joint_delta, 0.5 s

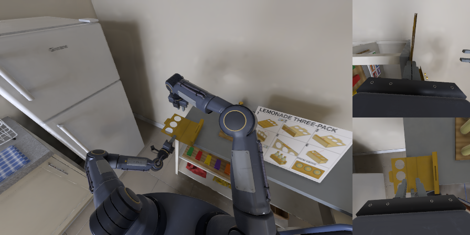R joints -27 62 26 49 -55 81 -111, 602 85 217, 32 -11 -94, -31 -95 0, 24. L joints 58 94 41 116 129 60 18, 527 116 5, 95 -30 0, -4 -10 99, 1. Torso joints 537. Camera 53 16 702, 69 13 -72, 18 -98 0

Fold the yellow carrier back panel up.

R501500500501500499501500 L377409433538580622113499 T501
